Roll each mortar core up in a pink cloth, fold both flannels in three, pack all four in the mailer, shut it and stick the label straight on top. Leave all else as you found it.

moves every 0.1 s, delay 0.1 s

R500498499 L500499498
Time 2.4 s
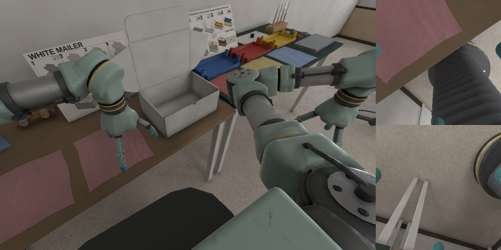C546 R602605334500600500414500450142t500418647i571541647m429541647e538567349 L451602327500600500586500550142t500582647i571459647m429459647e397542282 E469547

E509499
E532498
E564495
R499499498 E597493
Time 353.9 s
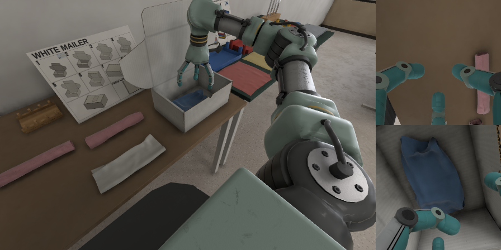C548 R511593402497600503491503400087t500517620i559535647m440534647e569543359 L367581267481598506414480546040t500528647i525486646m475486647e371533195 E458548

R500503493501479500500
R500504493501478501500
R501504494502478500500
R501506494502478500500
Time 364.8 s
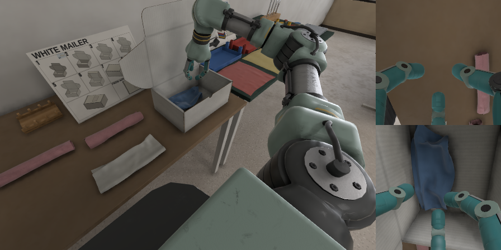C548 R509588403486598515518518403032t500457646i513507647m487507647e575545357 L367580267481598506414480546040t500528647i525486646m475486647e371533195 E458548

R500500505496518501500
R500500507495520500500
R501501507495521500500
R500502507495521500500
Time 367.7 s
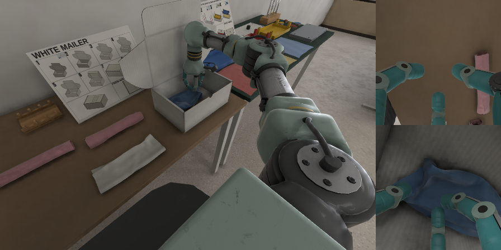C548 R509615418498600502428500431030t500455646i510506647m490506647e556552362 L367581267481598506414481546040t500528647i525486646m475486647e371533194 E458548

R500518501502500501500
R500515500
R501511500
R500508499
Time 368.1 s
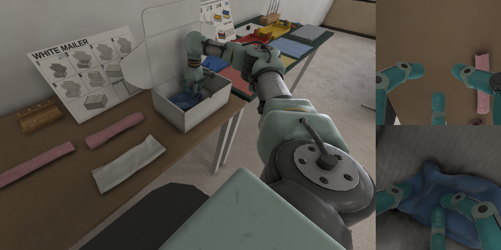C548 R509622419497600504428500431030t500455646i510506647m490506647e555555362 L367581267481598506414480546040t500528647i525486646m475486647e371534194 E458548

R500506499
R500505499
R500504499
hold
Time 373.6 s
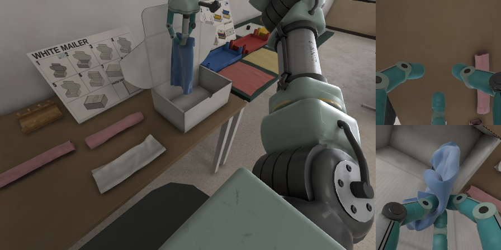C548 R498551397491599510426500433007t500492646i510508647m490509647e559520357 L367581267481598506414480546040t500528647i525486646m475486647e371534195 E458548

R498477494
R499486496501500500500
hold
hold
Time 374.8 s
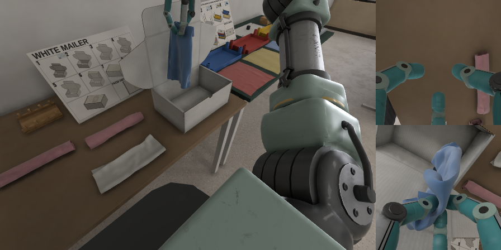C548 R497543396490599512426500433007t500492646i510508647m490509647e558515355 L367581267481598506414480546040t500528647i525486646m475486647e371534195 E458548

hold
R496498493 L497498501501500501500
R489498486 L493497504502500502500
R480498477 L488495507503501502500
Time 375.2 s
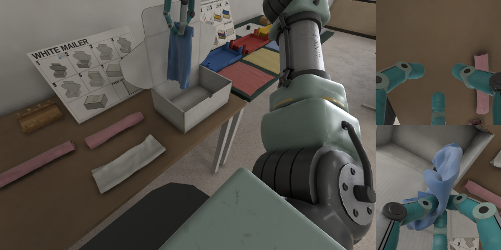C548 R496543395490599512426500433007t500492646i510508647m490509647e558515355 L367581268480598506414480546040t500528647i525486646m475486647e371534195 E458548

R474498471501500501500 L484494510503501503500
R471498467 L482494511504501503500
R470498466 L481494512504500503500
R470499466 L482494512505500503500
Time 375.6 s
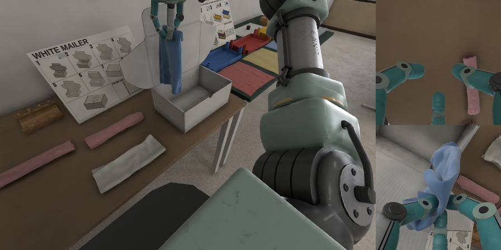C548 R487543385489599513426501433007t500492646i510508647m490509647e555513355 L361579272477597510415475546040t500528647i525486646m475486647e371533196 E458548

R470499466 L482493512505500503500
R470499466500500501500 L483494512504501503500
R471498466 L483494512504501503500
R471499466 L483494512504501504500
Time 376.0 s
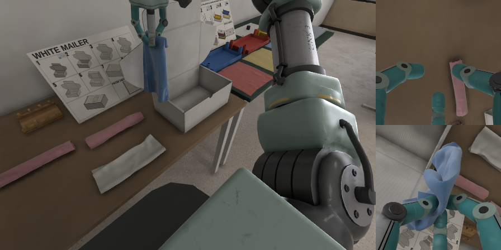C548 R476543373489599513426500433007t500492646i510508647m490509647e549509354 L354577276474595515416470545040t500528647i525486646m475486647e371534198 E458548

R471499466 L484494511504500504500
R471499466 L485495511504500503500
R471499466 L484495511504500503500
R471500466 L484495512504500503500
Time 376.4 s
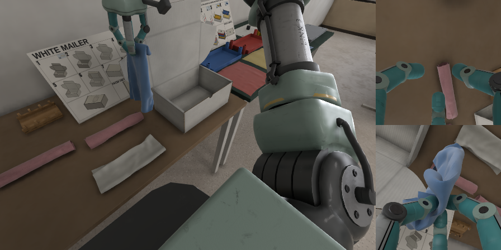C548 R466543362489599513426500433007t500492646i510508647m490509647e541505352 L348576281471594520417465544040t500528647i525486646m475486647e371534200 E458548

R471502466499500501500 L484495512504501503500
R472503466 L484495513504501503500
R472505466499500502500 L484494513504500503500
R473505466499500502500 L484494513504500504500
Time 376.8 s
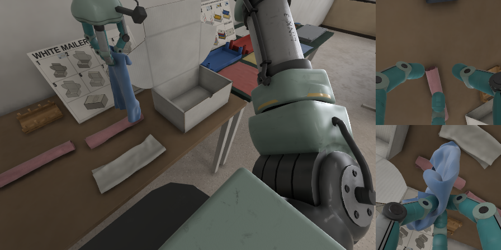C548 R454547348488599512425499434007t500492646i510508647m490509647e531504347 L340577285468592525420460544040t500528647i525486646m475486647e368537202 E458548

R473506466498500502500 L484495513504500504500
R473507466498500502500 L485495513504501503500
R473508466498500502500 L485495513504500503500
R473508466498500503500 L485495512504500503500
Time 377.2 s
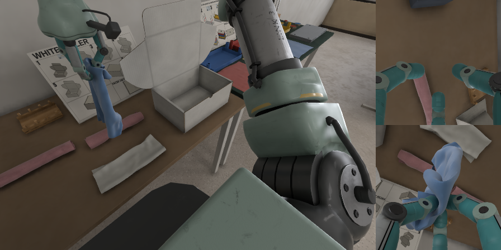C548 R443550336486598511425497434007t500492646i510508647m490509647e521503344 L334576290465589529421455542040t500528647i525486646m475486647e368538205 E458548

R474509467 L486495512504500503500
R474509467498500503500 L487495511504501503500
R474510467498499503500 L488496511503501503500
R473510467498500503500 L489496509503500503500
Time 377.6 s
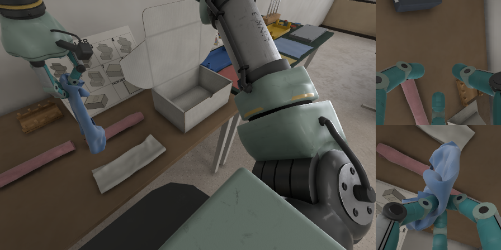C548 R433553324484598509425493434007t500492646i510508647m490509647e511503341 L328574294462587533423451541040t500528647i525486646m475486647e368539208 E458548

R473510467498500503500 L490496509503500503500
R473510468498500503500 L492496508
R474511468497500503500 L494497507502500502500
R474511469 L496497505
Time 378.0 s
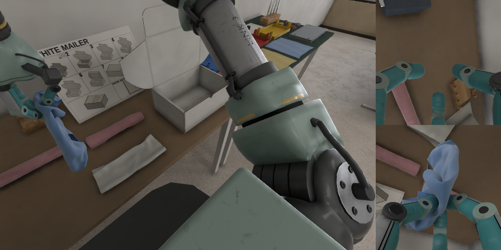C548 R423557313481598506426490434007t500492646i510508647m490509647e501504337 L324574298460585536424448539040t500528647i525486646m475486647e369540211 E458548

R474510470498500502500 L498497503501500501500
R475509472498499502500
R477508474498500503500 L501498500
R479507476498500503500
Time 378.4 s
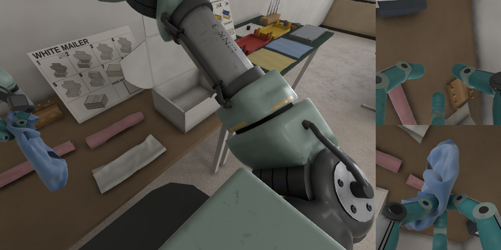C548 R413561302479598504426486434007t500492646i510508647m490509647e491506332 L323573299459584536425447539040t500528647i525486646m475486647e369540212 E458548

R480507477498500502500
R480507477498499502500
R479507477498500502500
R479507477498500502500
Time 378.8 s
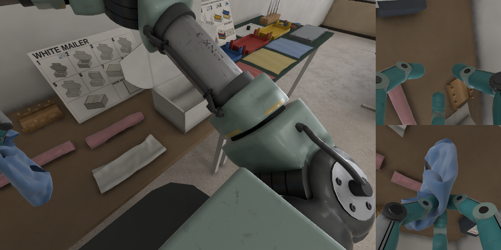C548 R405564294476597501427483434007t500492646i510508647m490509647e483509327 L323573299459584536425447539040t500528647i525486646m475486647e369540212 E458548

R479507477497500502500
R479507477
R479507477498500502500
R479508477498500502500
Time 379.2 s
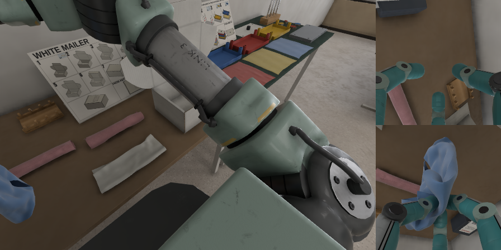C548 R397567286475597499427480435007t500492646i510508647m490509647e475512321 L323573299459584536425447539040t500528647i525486646m475486647e369540212 E458548

R479508477497500503500
R480509478
R480509478497499502500
R480511478497499502500
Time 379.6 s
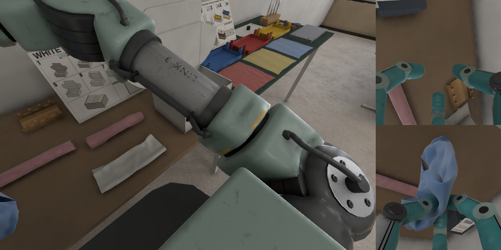C548 R389571278473596496427477435007t500492646i510509647m490509647e469516314 L323573299459584536425447539040t500528647i525486646m475486647e369540212 E458548

R481513479497500502500
R484516483498500502500
R488517487
R494512492
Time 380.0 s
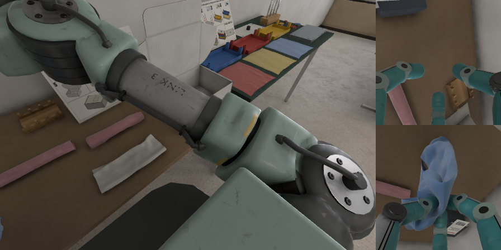C548 R382576271471596493428473436007t500492646i510509647m490509647e463521308 L323573299459584536425447539040t500528647i525486646m475486647e369540213 E458548

hold
hold
R502499500
hold
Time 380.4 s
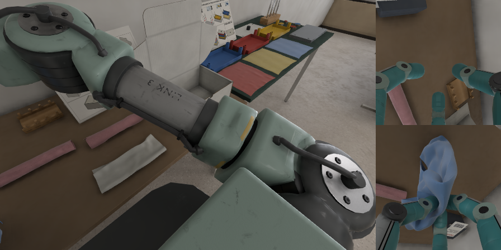C548 R381579270471595493428473436007t500492646i510509647m490509647e461524306 L323573299459584536425447539040t500528647i525486646m475486647e369540213 E458548

hold
hold
hold
R503499501
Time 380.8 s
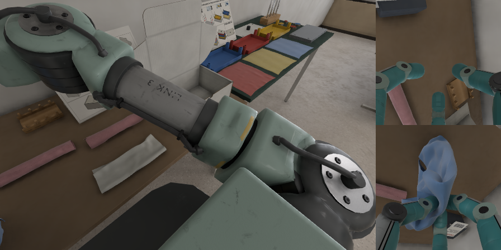C548 R380579270471595493428473436007t500492646i510509647m490509647e461524306 L323573299459584537425447539040t500528647i525486646m475486647e369540213 E458548

hold
hold
R502498500
hold
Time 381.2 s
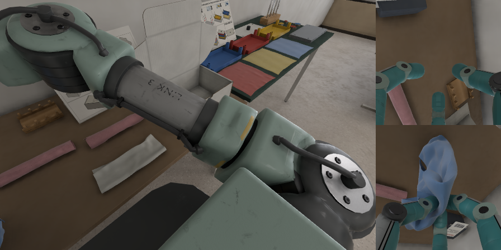C548 R381579270471595492428473436007t500492646i510509647m490509647e461524307 L323573299459584536425447539040t500528647i525486646m475486647e369540213 E458548

hold
R502503500
R502508500
R502512500
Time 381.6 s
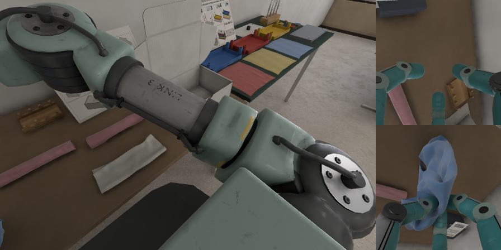C548 R381580270471595493428473436007t500492646i510509647m490509647e461524307 L323573299459584536425447539040t500528647i525486646m475486647e369540213 E458548

R502513500
R502513500
R502513500
R503513500
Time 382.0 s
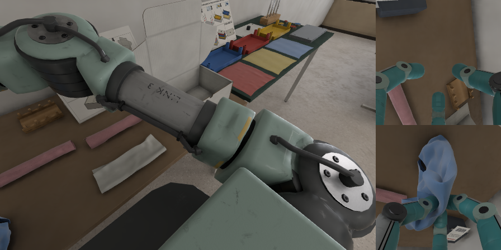C548 R381585270471595493428473436007t500492646i510509647m490509647e461527308 L323573299459584536425447539040t500528647i525486646m475486647e369540213 E458548

R504513502
R506512504500500499500
R508511506500500498500
R510511507501500498500
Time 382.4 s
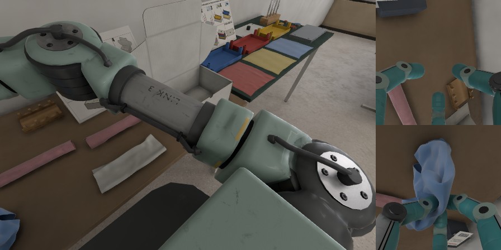C548 R382590271471596492428473436007t500492646i510509647m490509647e461530309 L323573299459584536425447539040t500528647i525486646m475486647e369540213 E458548

R511510508501500498500
R512509508501499497500
R512508509501499497500e502503505
R511508509501500497500
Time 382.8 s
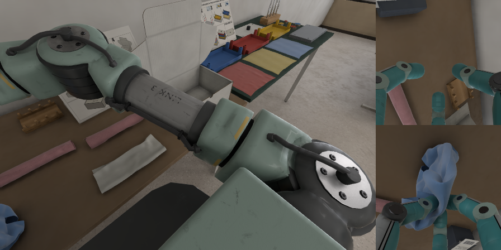C548 R385594274475596493428476435007t500492646i510509647m490509647e462531312 L323573299459584536425447539040t500528647i525486646m475486647e369540212 E458548

R511509508501500497500
R511509508501500497500
R511510509501500497500
R511511509
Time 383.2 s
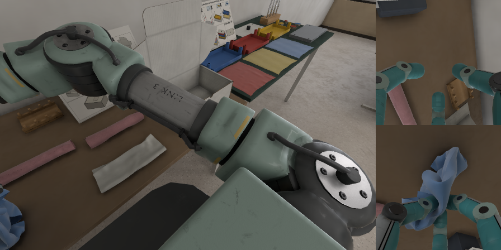C548 R388597277478597494427480435007t500492646i510509647m490509647e463532314 L323573299459584536425447539040t500528647i525486646m475486647e369540212 E458548

R511512508501500497500
R511512508
R511511508501500497500
R511511509501499497500
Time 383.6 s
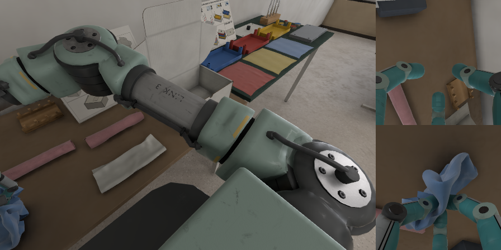C548 R392602280481598495426483435007t500492646i510509647m490509647e464533317 L323573299459584536425447539040t500528647i525486646m475486647e369540212 E458548

R511511508
R511511509501500497500
R511511509
R511511508501500497500
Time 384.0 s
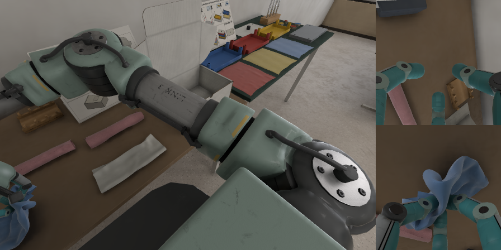C548 R395606283485599496426486434007t500492646i510509647m490509647e465536319 L323573299459584536425447539040t500528647i525486646m475486647e369540212 E458548

R511512508
R511512508501500497500
R511512509501500497500
R511511508501500497500
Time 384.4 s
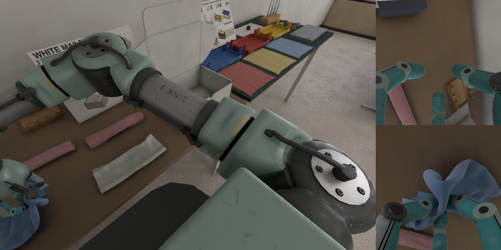C548 R399611286488599497426489434007t500492646i510509647m490509647e466538322 L323573299459584536425447539040t500528647i525486646m475486647e369540212 E458548

R511511508501499498500
R510510507501500498500
R509510507501500498500
R508509506501500498500
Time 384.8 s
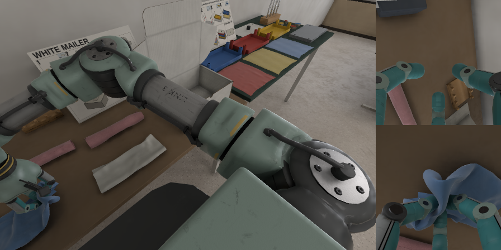C548 R402615289491600498426492434007t500492646i510509647m490509647e467540324 L323573299459584536425447539040t500528647i525486646m475486647e369540212 E458548

R508509506501500498500
R508509506500500498500
R509509506500500498500
R509509506500500498500
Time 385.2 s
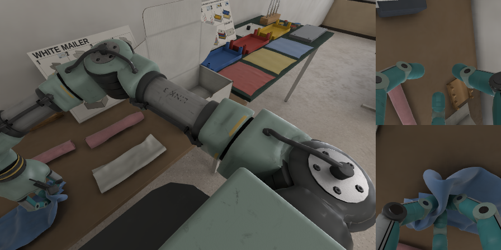C548 R404619291493600499425494434007t500492646i510509647m490509647e468542325 L323573299459584536425447539040t500528647i525486646m475486647e369540212 E458548

R508509506501500498500
R508509506501500498500
R508509506501500498500
R508509506500500498500
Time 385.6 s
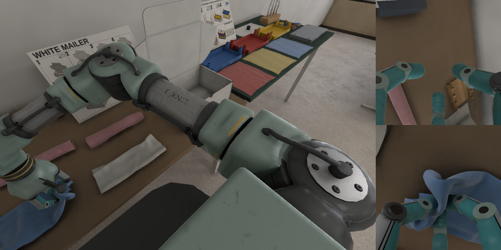C548 R407623293496600500425497434007t500492646i510509647m490509647e469544326 L323573299459584536425447539040t500528647i525486646m475486647e369540212 E458548

R508509506500500498500
R508509506500500498500
R508509506
R507507504500500498500
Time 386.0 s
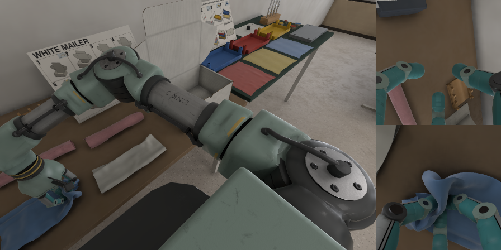C548 R409626295499600500425499434007t500492646i510509647m490509647e470546327 L323573299459584536425447539040t500528647i525486646m475486647e369540212 E458548

R505506503
hold
hold
R502500500
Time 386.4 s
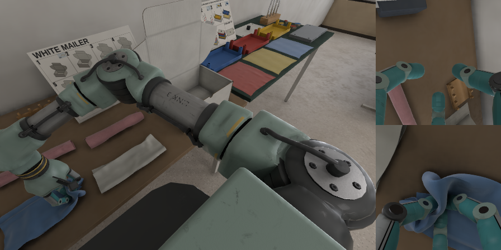C548 R410628296500600500425500434007t500492646i510509647m490509647e470548328 L323573299459584537425447539040t500528647i525486646m475486647e369540212 E458548

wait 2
Rt500493498
R502500500
Rt500492499
Rt500488502
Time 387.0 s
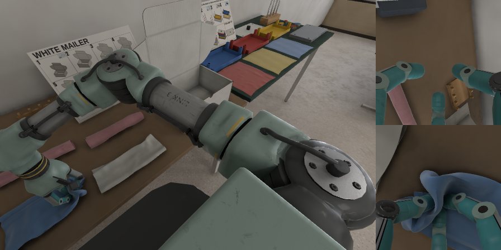C548 R410629297500600500425500434009t500486644i510507647m490507647e470548328 L323573299459584536425447539040t500528647i525486646m475486647e369540212 E458548

Rt500486502
Rt500486502
Rt500486501
Rt500486500
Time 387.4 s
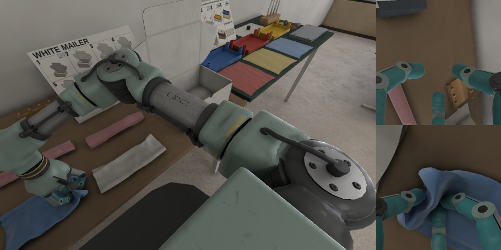C548 R411629297500600500425500434019t500470647i510506647m490506647e470548328 L323573299459584536425447539040t500528647i525486646m475486647e369540212 E458548

Rt500487500
hold
hold
hold
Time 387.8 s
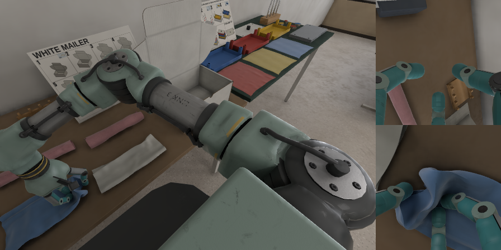C548 R411629297500600500425500434029t500456647i510506647m490506647e470548328 L323573299459584536425447539040t500528647i525486646m475486647e369540212 E458548

hold
E508500
E531501
E564503
E596505
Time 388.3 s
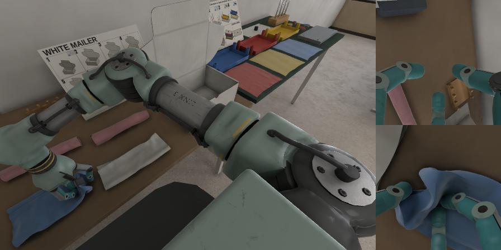C548 R413629300500600500423500436029t500455647i510506647m490506647e474548329 L325573306461584538426447541040t500528647i525486646m475486647e368540217 E462548

E616506
E619505
E603505
E572503
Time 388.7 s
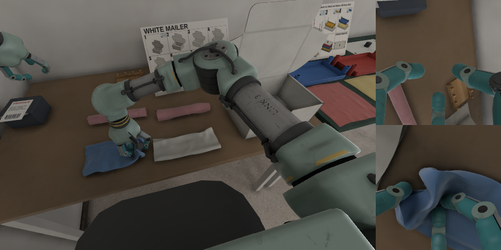C550 R446628331500600500403500477029t500455647i510506647m490506647e514548331 L370573375482584551452447570040t500528647i525486646m475486647e370539277 E489549

hold
hold
hold
hold
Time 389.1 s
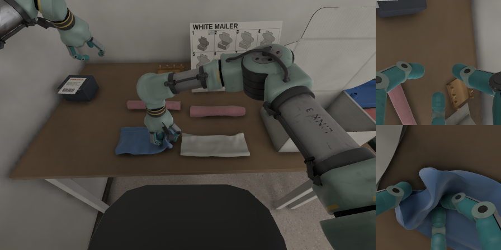C550 R477629340500600500400500498029t500455647i510506647m490506647e542548325 L412573399493584554468447578040t500528647i525486646m475486647e390540303 E500550

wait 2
L501499498
R502495499500499500500 L503501494498501500500
R502490499 L504505489496501501500
R503483499501497500500 L506509482494502501500
R503478499501495500500 L508513476492503501500
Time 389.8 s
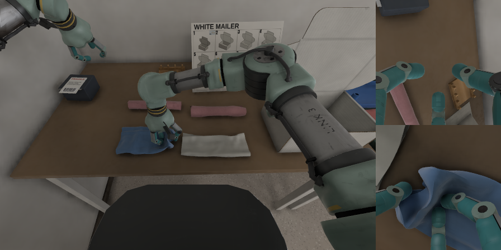C550 R477627340500600500400500498029t500455647i510506647m490506647e543547325 L413574398494585552469448580040t500528647i525486646m475486647e390540304 E500550

R504476499500493500500 L509515473490503501500
R504477499500492500500 L510516472489503501500
R505479499500491500500 L511516473490504501500
R506482499500489500500 L512516473490504501500
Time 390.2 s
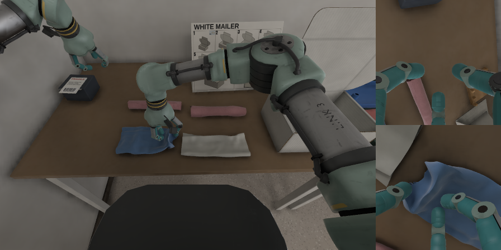C550 R478620340500600500400500491030t500455647i510506647m490506647e545542325 L416580390494590543473457586040t500528647i525486646m475486647e388540302 E500550

R506484500500487500500 L513516472490504501500
R507485501500484500500 L513515473491504500500
R508486502500481500500 L514514474492505500500
R509487503500479500500 L514514475492505499500
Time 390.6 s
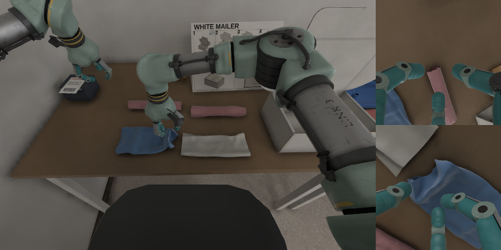C550 R480614341500600500403500476030t500455647i510506647m490506647e547540325 L420586380495594533477467592040t500528647i525486646m475486647e387541301 E500550

R508489503500478500500 L514513476492504499500
R508490503500478500500 L513513477492504499500
R508491503500478500500 L513512478493504499500
R508492503500479500500 L513512480494504500500
